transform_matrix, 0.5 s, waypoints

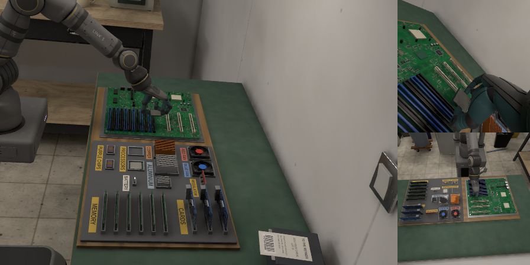R 530 32 67, 0 0 -100, 100 1 0, 21, tips 14 16 91, 14 61 92, 5 38 52. Base. Camera 411 -1321 798, 17 85 -49, 98 -12 13
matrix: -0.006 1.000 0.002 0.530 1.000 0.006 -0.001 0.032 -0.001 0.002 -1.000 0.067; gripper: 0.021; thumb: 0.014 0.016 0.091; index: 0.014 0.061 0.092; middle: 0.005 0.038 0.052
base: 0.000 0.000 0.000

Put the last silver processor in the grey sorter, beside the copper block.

matrix: -0.005 1.000 -0.003 0.481 1.000 0.005 -0.004 -0.092 -0.004 -0.003 -1.000 0.059; gripper: 0.006; thumb: 0.014 0.021 0.090; index: 0.014 0.054 0.090
